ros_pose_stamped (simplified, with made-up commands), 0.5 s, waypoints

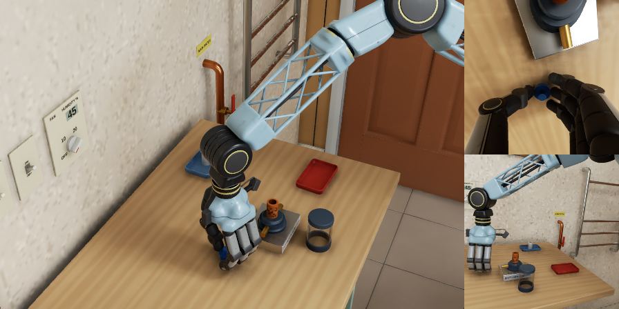R 858 104 30, 0 0 -100, -73 69 0, 29, tips 0 -26 176, 30 21 177, 0 26 179, -30 22 177. Camera 797 1126 1083, 4 -79 -61, -100 -5 0
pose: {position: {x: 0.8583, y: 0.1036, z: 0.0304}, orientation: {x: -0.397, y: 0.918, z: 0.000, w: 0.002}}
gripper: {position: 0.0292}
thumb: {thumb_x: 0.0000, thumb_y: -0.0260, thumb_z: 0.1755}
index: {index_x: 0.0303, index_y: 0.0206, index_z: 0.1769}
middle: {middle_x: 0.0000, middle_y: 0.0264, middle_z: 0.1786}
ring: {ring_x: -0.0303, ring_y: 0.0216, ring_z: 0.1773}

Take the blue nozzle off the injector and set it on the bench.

pose: {position: {x: 0.8577, y: 0.1039, z: 0.0277}, orientation: {x: -0.397, y: 0.918, z: 0.000, w: 0.004}}
gripper: {position: 0.0143}
thumb: {thumb_x: 0.0000, thumb_y: -0.0240, thumb_z: 0.1750}
index: {index_x: 0.0303, index_y: 0.0207, index_z: 0.1768}
middle: {middle_x: 0.0000, middle_y: 0.0224, middle_z: 0.1781}
ring: {ring_x: -0.0303, ring_y: 0.0215, ring_z: 0.1773}
